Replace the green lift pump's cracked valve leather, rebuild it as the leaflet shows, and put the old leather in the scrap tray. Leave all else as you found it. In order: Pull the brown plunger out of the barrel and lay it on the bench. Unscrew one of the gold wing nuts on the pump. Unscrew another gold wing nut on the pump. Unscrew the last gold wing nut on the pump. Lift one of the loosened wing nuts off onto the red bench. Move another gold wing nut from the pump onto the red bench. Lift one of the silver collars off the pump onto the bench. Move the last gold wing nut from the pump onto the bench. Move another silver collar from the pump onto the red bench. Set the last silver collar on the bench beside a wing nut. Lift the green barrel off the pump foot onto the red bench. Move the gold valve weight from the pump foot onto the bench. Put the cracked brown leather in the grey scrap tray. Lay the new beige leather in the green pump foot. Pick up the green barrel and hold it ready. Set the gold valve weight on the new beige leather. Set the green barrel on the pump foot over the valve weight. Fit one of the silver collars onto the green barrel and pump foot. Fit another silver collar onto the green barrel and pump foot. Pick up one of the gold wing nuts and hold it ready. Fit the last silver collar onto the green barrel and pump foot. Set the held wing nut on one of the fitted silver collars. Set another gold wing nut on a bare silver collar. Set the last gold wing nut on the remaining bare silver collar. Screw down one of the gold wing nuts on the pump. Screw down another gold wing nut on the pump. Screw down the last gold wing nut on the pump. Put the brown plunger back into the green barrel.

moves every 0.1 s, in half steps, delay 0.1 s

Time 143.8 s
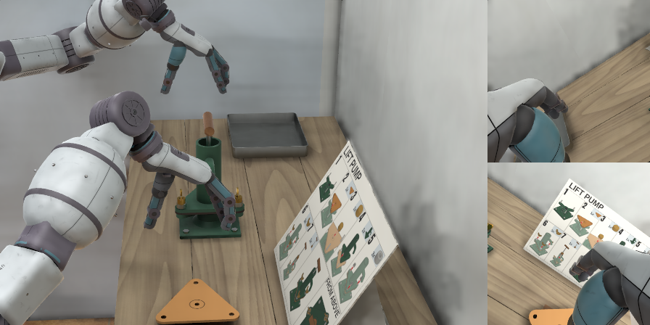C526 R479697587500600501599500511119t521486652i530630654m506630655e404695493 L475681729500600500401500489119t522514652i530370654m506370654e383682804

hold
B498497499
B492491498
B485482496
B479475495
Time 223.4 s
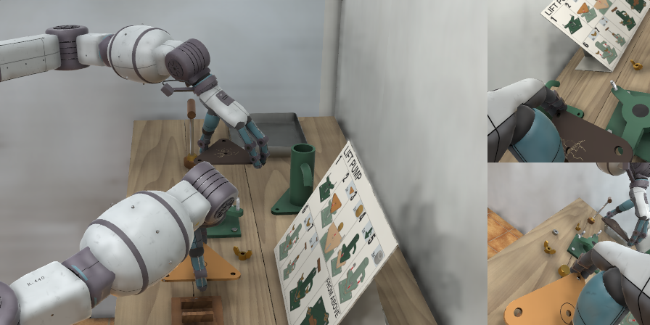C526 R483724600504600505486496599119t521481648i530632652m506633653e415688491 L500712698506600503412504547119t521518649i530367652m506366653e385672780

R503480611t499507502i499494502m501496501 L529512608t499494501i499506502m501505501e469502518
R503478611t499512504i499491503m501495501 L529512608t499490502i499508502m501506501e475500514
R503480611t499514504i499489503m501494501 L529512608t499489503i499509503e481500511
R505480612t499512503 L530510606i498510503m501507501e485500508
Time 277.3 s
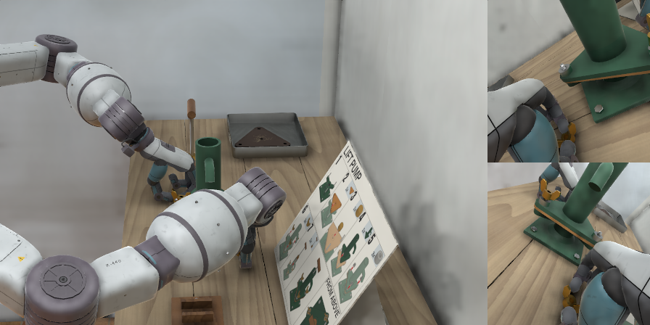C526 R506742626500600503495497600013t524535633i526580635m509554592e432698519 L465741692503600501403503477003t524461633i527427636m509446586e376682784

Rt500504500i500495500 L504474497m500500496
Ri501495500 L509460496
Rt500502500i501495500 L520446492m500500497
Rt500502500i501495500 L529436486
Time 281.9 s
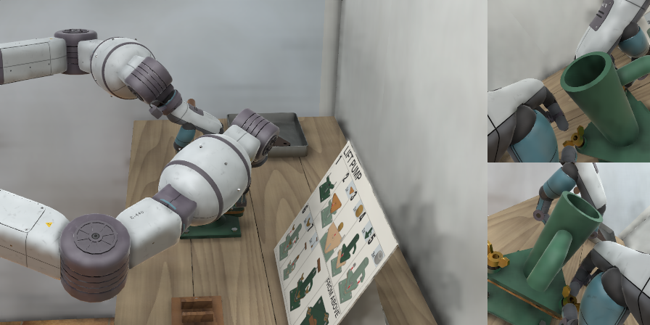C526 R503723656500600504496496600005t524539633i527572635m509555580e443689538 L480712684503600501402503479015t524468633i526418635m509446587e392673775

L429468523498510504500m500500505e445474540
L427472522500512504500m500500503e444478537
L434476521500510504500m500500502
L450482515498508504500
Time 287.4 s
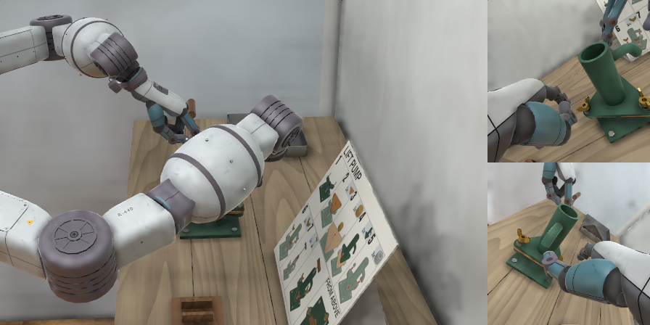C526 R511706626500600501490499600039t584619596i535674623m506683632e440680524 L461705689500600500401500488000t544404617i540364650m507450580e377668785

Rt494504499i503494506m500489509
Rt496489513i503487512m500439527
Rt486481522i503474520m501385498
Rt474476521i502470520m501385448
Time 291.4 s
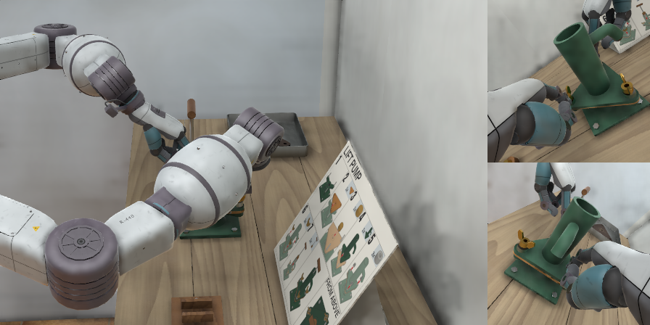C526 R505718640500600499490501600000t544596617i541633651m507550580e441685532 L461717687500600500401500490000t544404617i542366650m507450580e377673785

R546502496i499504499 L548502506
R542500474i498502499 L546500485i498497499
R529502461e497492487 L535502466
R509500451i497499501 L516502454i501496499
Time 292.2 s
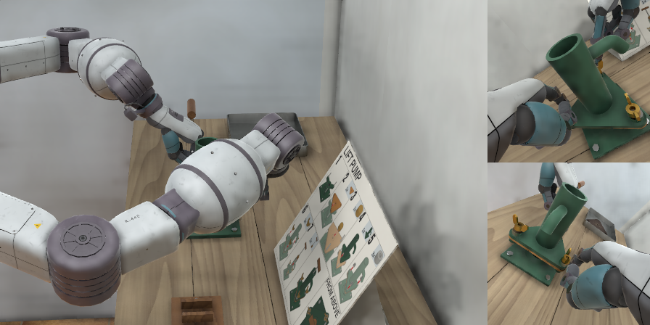C526 R511719630500600500491500600000t544596617i538638649m507550580e439685526 L468717679500600500401500489000t544404617i539361649m507450580e388675778

R456498521 L453500510
R468502538i503498500e503500508 L463500531i501503501e460488527
R486502547i502501500e511496523 L477500542i499504502
R507500548i502503499e517494538 L498500548i498504502
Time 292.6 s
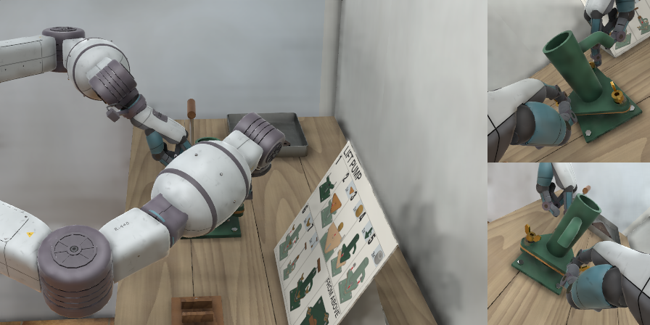C526 R503718635500600500491500600000t544596617i539631651m507550580e439686526 L460717681500600500401500489000t544404617i543361648m507450580e381673783

R524500541 L517502546i497504502
R539502524i500504498 L536502536
R548502506i499505498 L547502519i497500500
R546502485 L547502494
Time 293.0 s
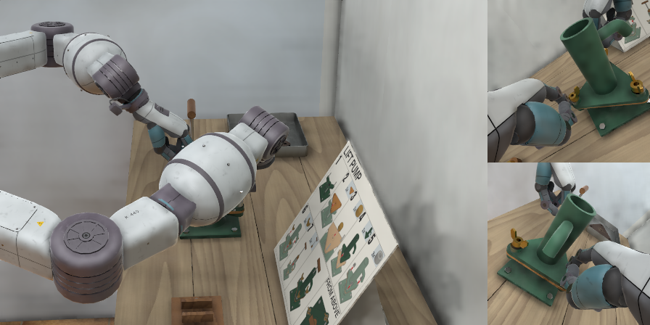C526 R508718642500600499490501599000t544596617i542635650m507550580e442685534 L464717689500600500401500490000t544404617i540368651m507450580e377673784

R538500468 L543500477
R520500456i498500500 L527500460i500496498
R500500451i498498501 L509500451i501495498
R478502458e483500454 L487500454i502495498e533500478
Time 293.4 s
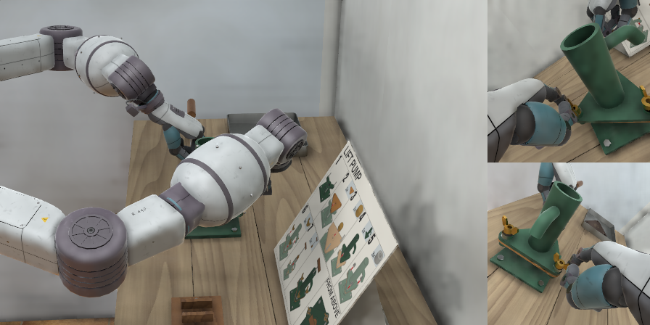C526 R514718635500600500490500600000t544596617i540640648m507550580e442685532 L471718684499600500401499489000t544404617i538366650m507450580e386675779

R463500471i499496502 L470498461i503497499e521494486
R455498491i500495502 L457498479
R456498512 L452502498i502501500
R466500523i502498501 L460502523i501503501
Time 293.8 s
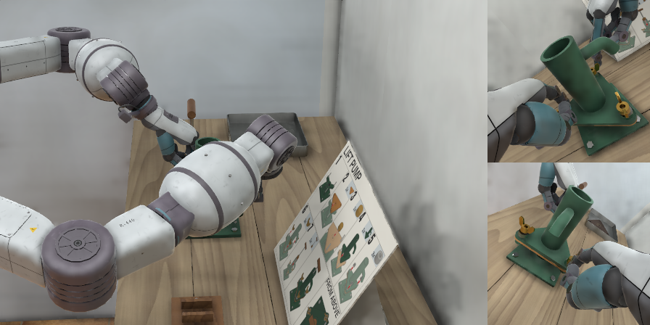C526 R507719630500600500491500600000t544596617i537635650m507550580e438685524 L465717678500600500401500489000t544404617i541360648m507450580e387674779

R479500530i503500500 L473502536
R490502529 L488500539
R497502525i503503499 L500500536i498504502
R503502521 L508500529
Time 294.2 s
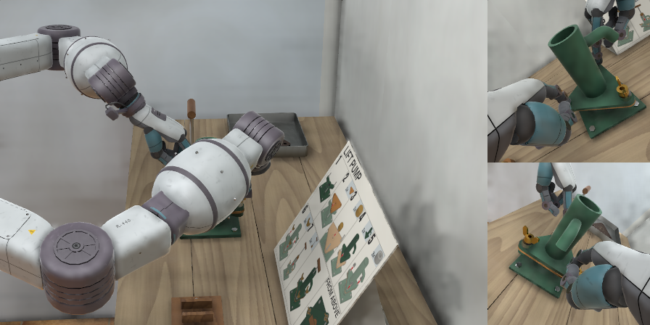C526 R503719636500600500491500600000t544596617i540631651m507550580e439686526 L460718685500600500400500490000t544404617i543363649m507450580e379673784

R508500520i501505498 L515500523i496502501
R509500518i500505498 L518502518i496500500
R509500513i500506498 L520502514i496498499
R507500508i499508497 L518500509
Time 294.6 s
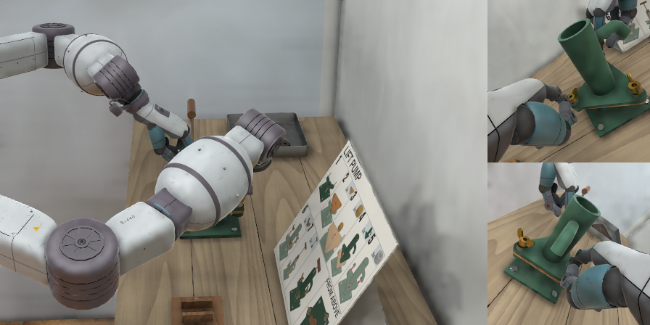C526 R504719639500600499490501599000t544596617i542631651m507550580e440686530 L462718688500600500400500490000t544404617i541368651m507450580e377673784

Ri498509497 L517500506i497495498
hold
Ri497510496 Li499491497
Li499490497
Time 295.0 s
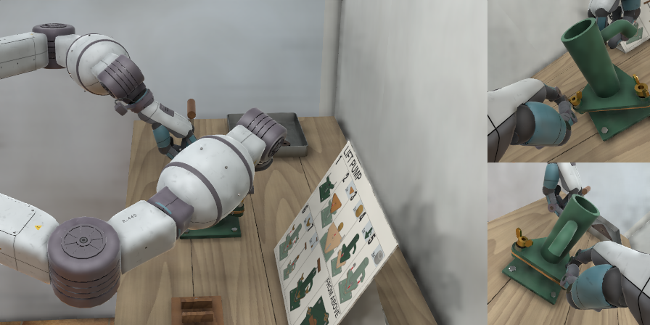C526 R505719639500600499489501599000t544596617i542633651m507550580e441686530 L464717688500600500400500490000t544404617i539371651m507450580e377673784

Ri497510496 Li499489497
Ri497510496 Li499488496
Ri496509496
Ri496509496
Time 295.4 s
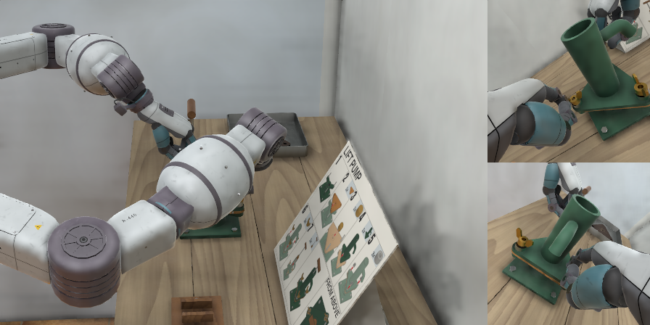C526 R504719639500600499489501599000t544596617i541636650m507550580e441686530 L464718688500600500400500490000t544404617i539369652m507450580e377673784

R502500501 L504500504i500488495
R501498498 L501500503i500487495
R497494492 L496496500500496500500i500487495e503492499
R494488486i498505498 L490492497i500486494e503488499
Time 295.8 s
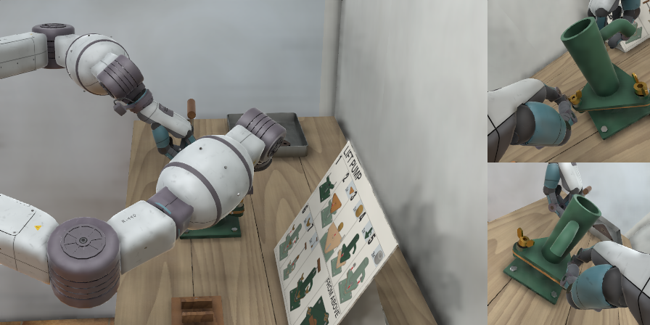C526 R504719639500600499489501599000t544596617i540640648m507550580e440686529 L463718688500600500400500490000t544404617i539367651m507450580e377673785

R490478479i498502499 L487478496
R488468474502504501500i501495502 L487466494i501490495
R487464462502510501500i502493503e484480456 L492454498i501494497
R486466446503518499500 L500450504i501499500
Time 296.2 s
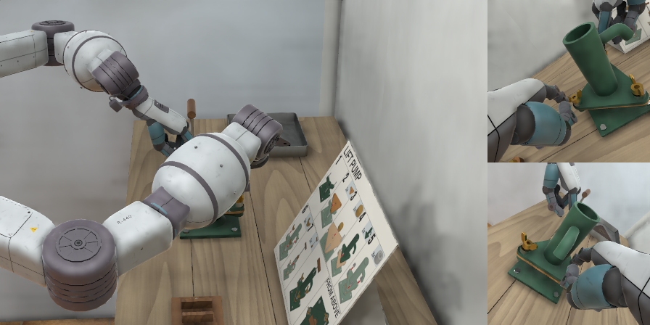C526 R502714635500600500492500600000t544596617i538641648m507550580e438684523 L460713688500600500401500489000t544404617i540354645m507450580e377670785

R481476426503526499500 L505454507i500508504
R476488410503532499500 L505468507i500510504
R471496405503536499500 L504482504i500508503
R467496410503538499500e429492400
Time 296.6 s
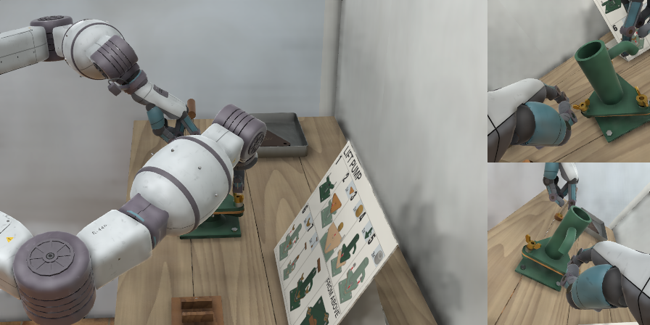C526 R498710619502600501512499599000t544596617i540637649m507550580e427683504 L461705689500600500401500489000t544404617i540362649m507450580e377668785

R458498432503538499500e432488413
R446496460503536499500e439488430
R432496498504536500500e453492450
R420498525503536499500e470496470
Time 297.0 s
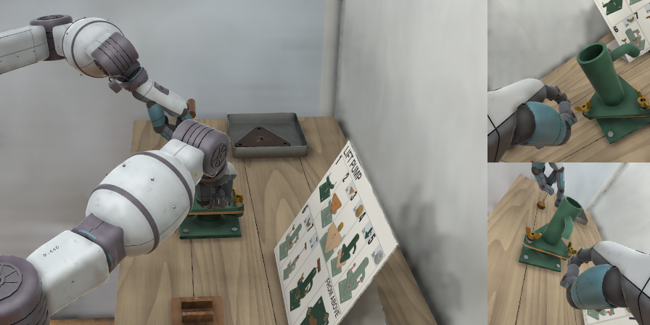C526 R488709607503600503538496592000t544595617i540637649m507550580e414680488 L461704689500600500401500489000t544404617i540364649m507450580e377668785

R412500546503538499500e486496484
R411498554504538500500
R408496555504538500500
R409496553504536500500
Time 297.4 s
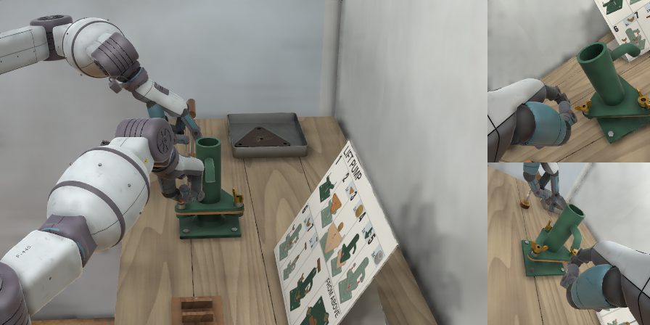C526 R470709616505600504562494578000t544595617i540637649m507550580e413680487 L461705689500600500401500489000t544404617i540364649m507450580e377668785

R415498549503534499500
R426498546502532501500
R442498536502524501500e534502539
R461500525502516501500
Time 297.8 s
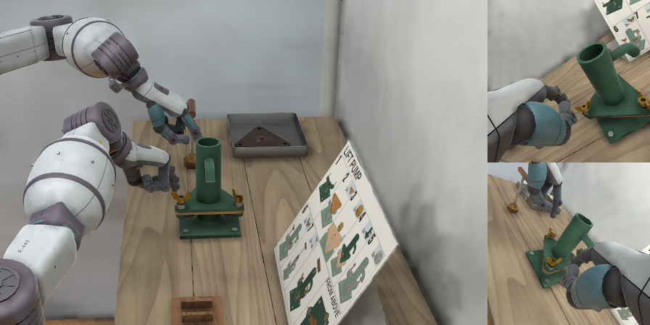C526 R453708626507600505579491561000t544595617i540637649m507550580e420683494 L461705689500600500401500489000t544404617i540364649m507450580e377668785

R479500512500508500500
hold
R500500500
hold
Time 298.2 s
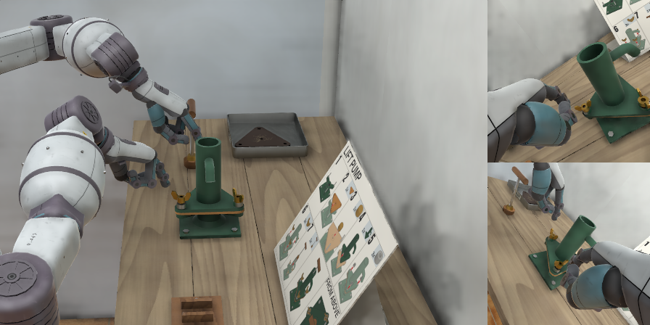C526 R450708628508600505582491557000t544595617i540637649m507550580e421683497 L461705689500600500401500489000t544404617i540364649m507450580e377668785

hold
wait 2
L499500502
hold
hold
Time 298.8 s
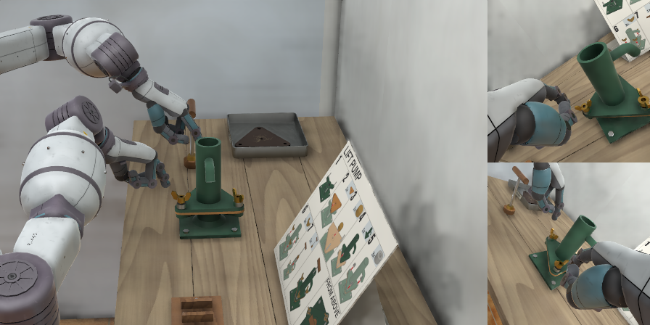C526 R450708628508600505582491557000t544595617i540637649m507550580e421683497 L461705689500600500401500489000t544404617i540364649m507450580e377668785

hold
Lt500501501
Lt499514515i498501501m500501510
Lt493549535i494503503m500493542
Lt485582536i491508504m499461566
Lt483589521i492506503m498422561
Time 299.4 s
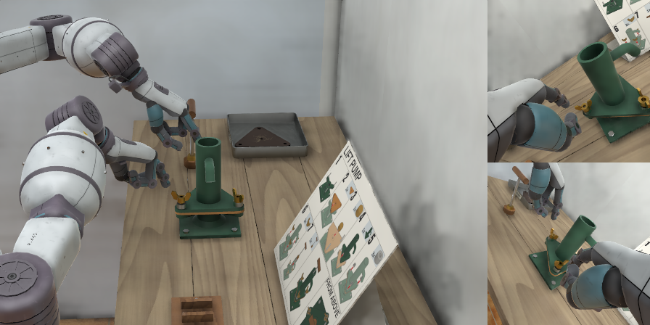C526 R450708628508600505582491557000t544595617i540637649m507550580e421683497 L461705689500600500401500489021t539446650i534366652m507444622e377668785

Lt484564503m499428533
Lt490535495
Lt494515496m500485499
hold
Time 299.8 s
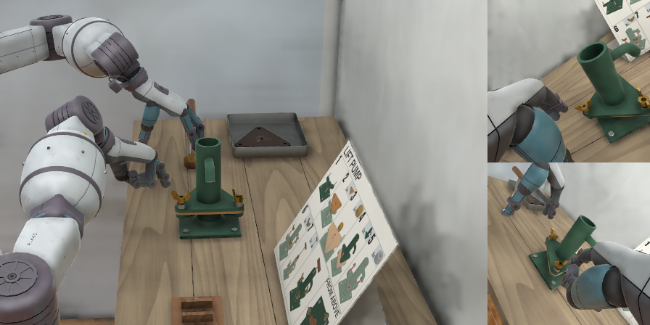C526 R450708628508600505582491557000t544595617i540637649m507550580e421683497 L461705689500600500401500489119t522512652i530370653m506371655e377668785

R505502503 L502498505t499496501i500503501m500502500
R516510508 L505494516t500491501i500506501m500507499
R525520512501500503500 L513490533t500489501i500509501m500510500
R530534515 L520484554t500490500i500510500m500511500
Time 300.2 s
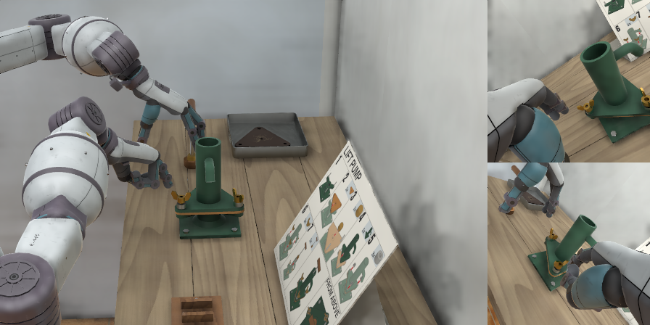C526 R452710629507600505582492557000t544595617i540637649m507550580e422684498 L462703693500600500401500489107t522504654i530377655m506378654e375667786

R526544515 L526480573500502500500t499490500i500510500m500511500
R510544512 L530476588t500490500i500510500m500511500e446482524
R496536507 L532472597500502500500t500489500i500510500m500511500
R491524504 L534470597t500489500i500511500m500511500
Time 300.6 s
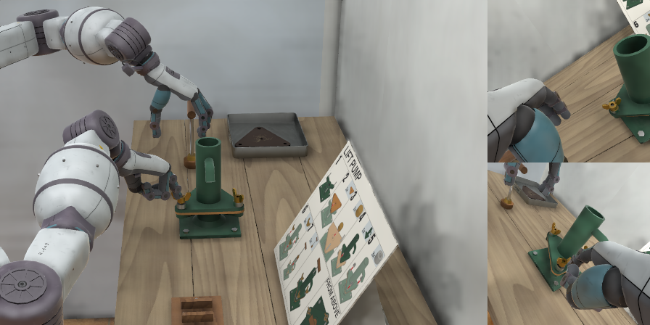C526 R455718632506600505582492557000t544595617i540637649m507550580e422689500 L468698710499600500400499490081t522492653i530390655m506391655e365664791

R490512506 L530472597500502500500t500490500i500511500m500511500
R488506510e505500507 L524474599t500491500i500511500m500511500
R486502515e510498512 L516474597t500492500i500510500m500505500
R485500522 L506476588501502498500t500498500i500505500m500505500
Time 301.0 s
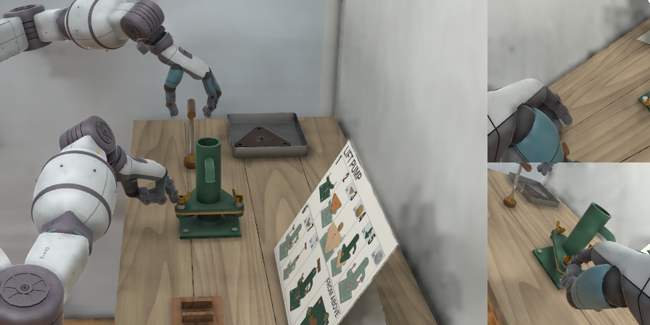C526 R453720634507600505582492557000t544595617i540637649m507550580e423690501 L473693730499600500400499491056t521481653i530404655m506404655e356663793

R490500529 L498478575t500498500i500503500
R499500533 L496486554t500501500m500501500
R505500529500500500500i502500500 L497492534t500496499i500504499m500501499
R505500518 L499498515t500499500i500501500m500501500
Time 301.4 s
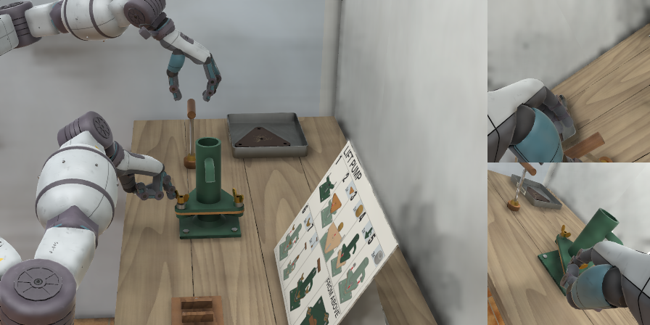C526 R452720639507600505582492556000t544595617i539635650m507550580e427692507 L473689742500600500400500492052t522479653i529407655m506406654e350662795

Lt500498500i500502500
Li500499500
Ri501502499
R506500505i501503499 L499502497t500498500i500503500m500503500
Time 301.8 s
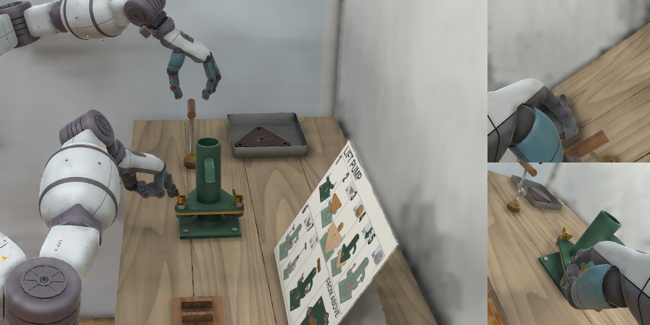C526 R452720640507600505582492556000t544595617i540635650m507550580e428692508 L473689743500600500400500492050t522477653i529408654m506407655e349662795

R522500515 L500506496t500495500i500504500m500505500
R538500519 L500514491t500495500i500504500m500505500
R547500508i501504498e506492505 L501524489500502500500t500495500i500504500m500505500
R546500489e496490489 L500530487t500496500i500504500
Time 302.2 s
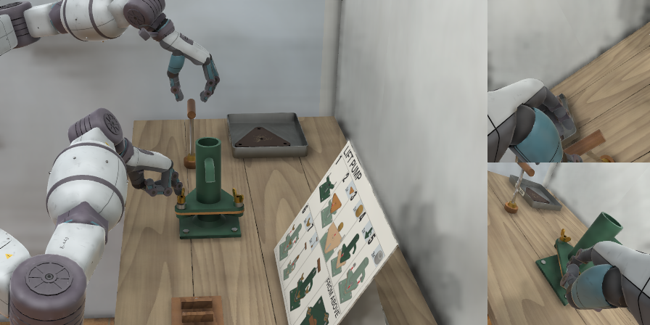C526 R458720643506600505582492557000t544595617i542635650m507550580e429691511 L473692741500600500400500493040t522473653i529412654m506413655e349662795

R536500469e484490470 L499530488i500501500m500501500
R520502456i498502499 L499528493t499500500m500501500
R502500452 L499520497t500499500i501500500
R489500459 L500514500t500496499i500503500m500502500
